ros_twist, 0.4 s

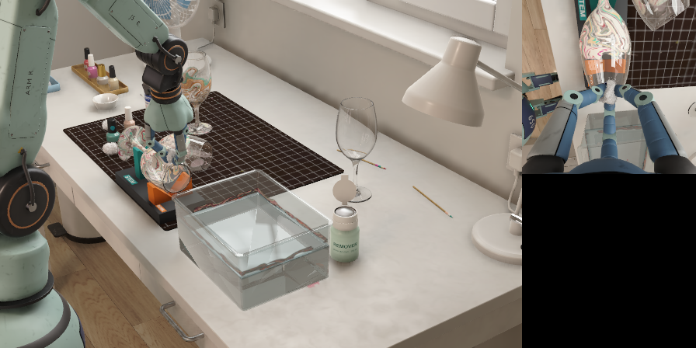R 334 171 137, 11 20 -97, 87 -50 -1, 6, tips 0 -10 148, 8 8 148, -9 7 146. Base. Camera -274 -1229 878, 45 77 -46, 86 -52 -3

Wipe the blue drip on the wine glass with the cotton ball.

twist: {linear: {x: -0.018, y: 0.012, z: 0.002}, angular: {x: 0.00, y: 0.00, z: 0.00}}
gripper: {position: 0.000}
thumb: {thumb_x: 0.000, thumb_y: 0.000, thumb_z: 0.000}
index: {index_x: 0.000, index_y: 0.000, index_z: 0.000}
middle: {middle_x: 0.000, middle_y: 0.000, middle_z: 0.000}
cmd_vel: {linear: {x: 0.000, y: 0.000}, angular: {z: 0.000}}
